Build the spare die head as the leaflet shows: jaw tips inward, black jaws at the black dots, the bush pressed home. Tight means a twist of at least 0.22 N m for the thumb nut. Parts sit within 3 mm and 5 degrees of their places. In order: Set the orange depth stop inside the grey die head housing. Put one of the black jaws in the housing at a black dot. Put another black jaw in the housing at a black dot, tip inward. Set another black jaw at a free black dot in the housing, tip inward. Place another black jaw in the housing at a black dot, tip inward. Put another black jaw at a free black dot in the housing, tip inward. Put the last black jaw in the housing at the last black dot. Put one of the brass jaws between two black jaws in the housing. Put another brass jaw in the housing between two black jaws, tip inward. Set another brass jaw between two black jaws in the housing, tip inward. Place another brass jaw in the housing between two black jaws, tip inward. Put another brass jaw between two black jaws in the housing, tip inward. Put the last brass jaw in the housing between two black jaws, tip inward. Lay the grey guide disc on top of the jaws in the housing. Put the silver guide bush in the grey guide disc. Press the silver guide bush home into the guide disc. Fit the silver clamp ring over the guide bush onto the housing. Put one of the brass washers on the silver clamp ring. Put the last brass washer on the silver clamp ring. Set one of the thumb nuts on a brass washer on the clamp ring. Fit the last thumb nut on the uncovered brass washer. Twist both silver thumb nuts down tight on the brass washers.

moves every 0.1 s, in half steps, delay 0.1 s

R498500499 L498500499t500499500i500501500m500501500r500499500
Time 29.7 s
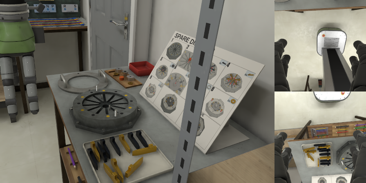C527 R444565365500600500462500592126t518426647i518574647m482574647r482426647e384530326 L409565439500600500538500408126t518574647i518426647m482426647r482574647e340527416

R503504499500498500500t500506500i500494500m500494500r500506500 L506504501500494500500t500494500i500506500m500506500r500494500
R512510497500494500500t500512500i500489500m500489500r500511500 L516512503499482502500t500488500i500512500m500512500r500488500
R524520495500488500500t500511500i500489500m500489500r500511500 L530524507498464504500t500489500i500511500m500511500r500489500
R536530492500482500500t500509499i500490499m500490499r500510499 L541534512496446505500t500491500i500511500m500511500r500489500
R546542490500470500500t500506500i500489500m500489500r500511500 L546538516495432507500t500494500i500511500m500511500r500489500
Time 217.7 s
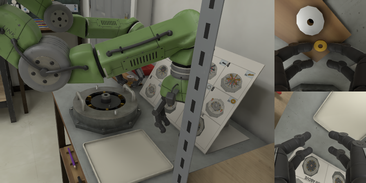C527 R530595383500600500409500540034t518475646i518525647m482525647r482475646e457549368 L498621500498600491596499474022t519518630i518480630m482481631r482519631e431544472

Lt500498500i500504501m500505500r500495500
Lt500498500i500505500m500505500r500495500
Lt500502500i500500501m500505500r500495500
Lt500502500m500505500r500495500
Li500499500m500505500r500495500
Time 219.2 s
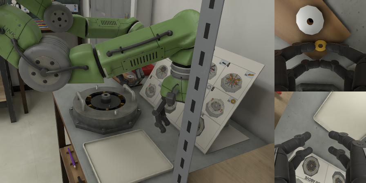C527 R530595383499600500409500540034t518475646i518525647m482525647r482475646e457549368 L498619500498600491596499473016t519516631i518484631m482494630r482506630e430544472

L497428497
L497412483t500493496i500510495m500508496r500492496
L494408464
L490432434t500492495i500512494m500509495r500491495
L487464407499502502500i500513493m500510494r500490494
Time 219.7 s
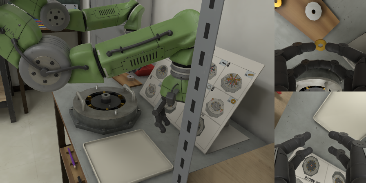C527 R530595383499600500409500540034t518475646i518525647m482525647r482475646e457549368 L497599495499600491596499474016t519516631i518484631m482494630r482506630e427543468

L486488393
L486498389499502502500
L484502388499504502500
L483502390
L483502390
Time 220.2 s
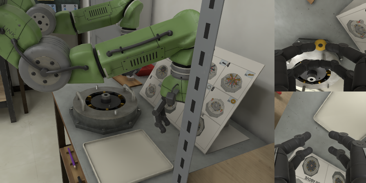C527 R530595383499600500409500540034t518475646i518525647m482525647r482475646e457549368 L494597465498600491596500471016t519516631i518484631m482494630r482506630e419546456

L483502390497502501500
L485502391
L485502391498502499500
L485500391498504499500
L484500392
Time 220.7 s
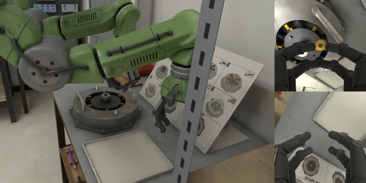C527 R530595383499600500409500540034t518475646i518525647m482525647r482475646e457549368 L490598432497600491595500469016t519516631i518484631m482494630r482506630e416549448

L485502401
L487506416
L491510441
L493512466
L495510487
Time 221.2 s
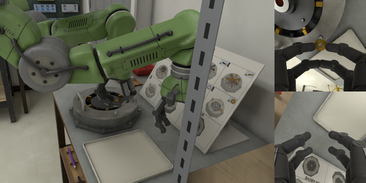C527 R530595383499600500409499540034t518475646i518525647m482525647r482475646e457549368 L487600413497600491595500469016t519516631i518484631m482494630r482506630e417549443

hold
L497500501
hold
hold
L498504504497500501500
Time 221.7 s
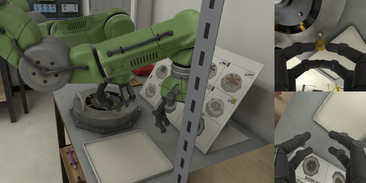C527 R530595383499600500409500540034t518475646i518525647m482525647r482475646e457549368 L487601412497600491595500469016t519516631i518484631m482494630r482506630e417549443

L499510508494500499500
L500514511494500499500
L500514511494500499500
L499512506496500500500
L497512503
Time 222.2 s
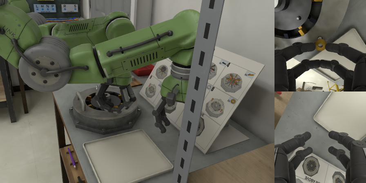C527 R530595383499600500409500540034t518475646i518525647m482525647r482475646e457549368 L488604414497599486595499469016t519516631i518484631m482494630r482506630e416551444

L497512501
L497514501
L497518501
L498512499
L497506501
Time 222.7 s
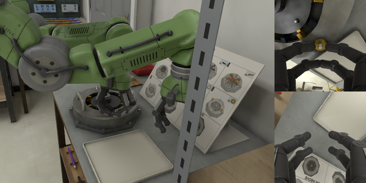C527 R531595383499600500409499540034t518475646i518525647m482525647r482475646e457549368 L488608414496599486595499469016t519516631i518484631m482494630r482506630e416551444

hold
hold
hold
L498498499t500496498i500507497m500505497r500495497
L498498499503502499500t500501500i500501500m500501500r500499500
L497498501501502498500i500499500m500499500r500501500
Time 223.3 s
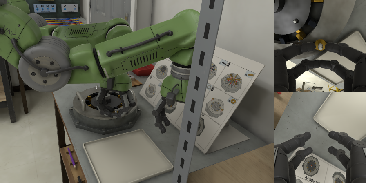C527 R530595383499600500409500540034t518475646i518525647m482525647r482475646e457549368 L488608414497599486595499468016t519516631i518484631m482494630r482506630e416551444

L497498501498500499500t500502500i500498500m500498500r500502500
Lt500503500i500496500m500496500r500504500
L497496501502500501500t500507500i500492500m500487500r500513500
L497484501500500500500t500508500i500490499m500485500r500515500
L498468504t500504500i500494500m500488500r500512500
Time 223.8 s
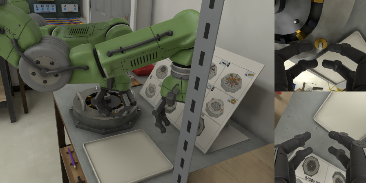C527 R530595383499600500409499540034t518475646i518525647m482525647r482475646e457549368 L488607414497599486595498468031t519523631i518476631m482483630r482517630e416551444

L493448516i500499499
L486438536500504500500i500502500r500503500
L479458567500508500500
L473486595502510501500
L468504606502510501500
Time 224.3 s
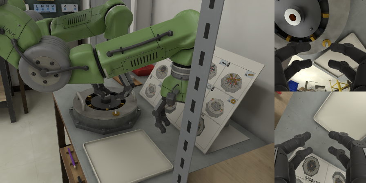C527 R530595383499600500409499540034t518475646i518525647m482525647r482475646e457549368 L484596427497599486593498464032t519524631i518476631m482477630r482524631e411550448

L467512608502512501500
L467516608502514501500
L467516608504516502500
L470516607504516500500
L474518609504516500500
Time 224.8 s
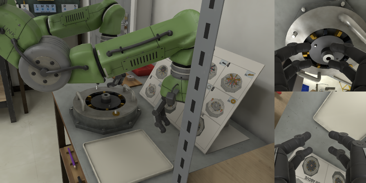C527 R530595383499600500409499541034t518475646i518525647m482525647r482475646e457549368 L476600456495599487588498452032t519524631i518476631m482476630r482524631e403549454

L481518612504516500500
L488516611503518499500
L499516611503518499500
L505516612504516500500
L507516612504514500500
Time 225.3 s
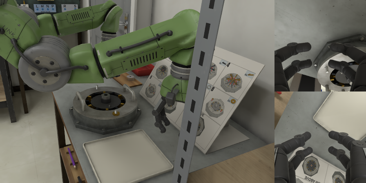C527 R530595383500600500409500541034t518475646i518525647m482525647r482475646e457549368 L474604486494599489580499439032t519524631i518476631m482476630r482524631e408548460

L510514611504514500500
L510514611503514499500
L509516609503512499500
L506524599503510499500
L506530581503508497500
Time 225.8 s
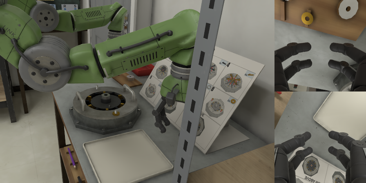C527 R530595383500600500409500540034t518475646i518525647m482525647r482475646e457549368 L476610515492599491572499431032t519524631i518476631m482476630r482524631e419544474

L504532550503506497500
L502530521
L498518504
hold
L498500499
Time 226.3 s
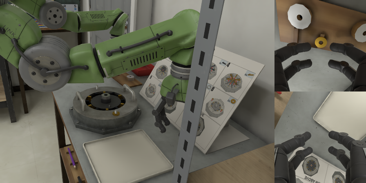C527 R530595383500600500409500540034t518475646i518525647m482525647r482475646e457549368 L477616522493599493570499429032t519524631i518476631m482476630r482524631e422544478

hold
hold
L498506499
L499512497
L499512497502498501500
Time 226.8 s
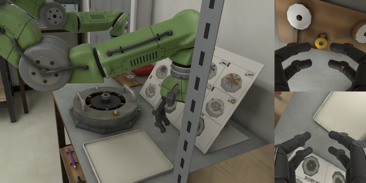C527 R530595383499600500409500540034t518475646i518525647m482525647r482475646e457549368 L477618522493600493570500429032t519524631i518476631m482476630r482524631e422544478

L498510499
L498506499
hold
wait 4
L499498497
hold
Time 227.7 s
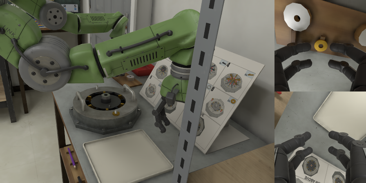C527 R530595383500600500409500540034t518475646i518525647m482525647r482475646e457549368 L477619522493600493571500429032t519524631i518476631m482476630r482524631e422544478

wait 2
Lt500494499i500505500m500505500r500495500
hold
Li500505500m500505500r500495500
Lt500498500i500505500m500505500r500495500
Lt500498500i500505500m500505500r500495500
